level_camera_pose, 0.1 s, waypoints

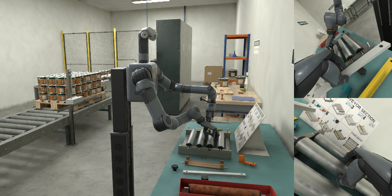R 437 600 1599, 7 100 0, 95 -7 -29, 38, tips 17 19 123, 26 74 125, 6 74 124, -14 43 56. L 480 539 1845, -1 100 -5, 30 6 95, 17, tips 17 -28 124, 25 -61 125, 6 -62 124, -14 -43 56. Base. Camera 666, 0 19 98, 100 1 0
R609650650507600500595493471038t500500500i500500500m500500500r500500500 L620635711499600495530506595017t500500500i500500500m500500500r500500500 B500500500

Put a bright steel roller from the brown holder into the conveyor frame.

R609651650506600499595493471024t504540485i498478494m500479492r500499500 L620635711498600495529505596001t502483495i499509497m500508497
